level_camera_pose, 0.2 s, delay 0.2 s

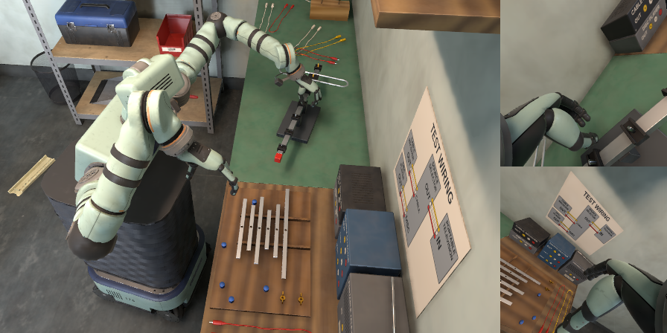R -83 679 544, 0 100 0, 95 0 -30, 81, tips 13 -10 103, 18 89 104, 3 90 105. L 203 1002 1165, 2 100 2, -96 2 28, 21, tips 13 -22 105, 18 -56 105, 3 -56 105. Base. Camera 1134, 0 76 65, 100 1 0
R479670386500600500595500470081t500500500i500500500m500500500 L551751541502600502404502528021t500500500i500500500m500500500 B500500500

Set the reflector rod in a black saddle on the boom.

L546750516502600501403501524021t500500499
